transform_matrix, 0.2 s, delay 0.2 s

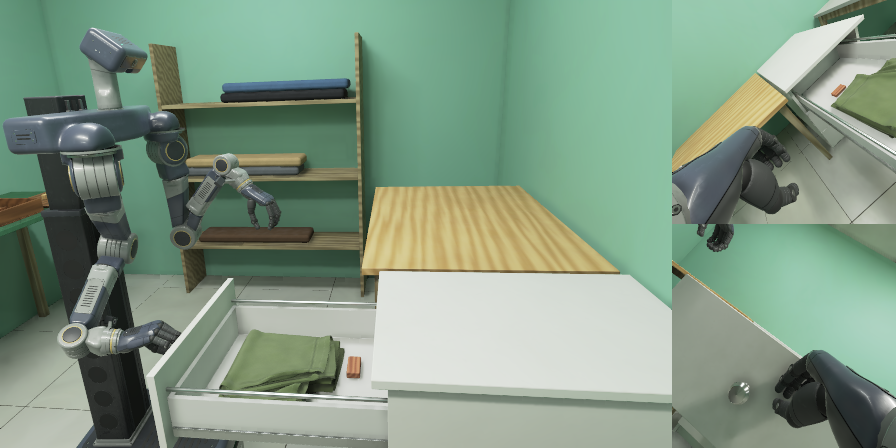R 226 -253 111, 70 13 -71, 70 12 71, 6, tips 15 36 124, 21 58 126, 4 57 125, -12 58 122, -28 60 109. L 382 175 302, 5 -1 -100, -97 25 -5, 31, tips 15 -24 124, 21 -70 125, 4 -70 125, -13 -71 122, -28 -73 109. Base. Camera 687 -1230 747, -4 95 -30, 100 3 -4
right matrix: -0.178 0.695 0.697 0.226 0.984 0.120 0.131 -0.253 0.007 0.709 -0.705 0.111; gripper: 0.006; thumb: 0.015 0.036 0.124; index: 0.021 0.058 0.126; middle: 0.004 0.057 0.125; ring: -0.012 0.058 0.122; little: -0.028 0.060 0.109
left matrix: -0.252 -0.966 0.052 0.382 -0.968 0.251 -0.013 0.175 -0.001 -0.054 -0.999 0.302; gripper: 0.031; thumb: 0.015 -0.024 0.124; index: 0.021 -0.070 0.125; middle: 0.004 -0.070 0.125; ring: -0.013 -0.071 0.122; little: -0.028 -0.073 0.109
base: 0.000 0.000 0.000

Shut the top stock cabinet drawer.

right matrix: -0.177 0.697 0.695 0.241 0.984 0.120 0.130 -0.255 0.007 0.707 -0.707 0.112; thumb: 0.015 0.036 0.125
left matrix: -0.252 -0.966 0.052 0.381 -0.968 0.251 -0.012 0.175 -0.001 -0.053 -0.999 0.303; middle: 0.004 -0.071 0.125; little: -0.027 -0.073 0.109
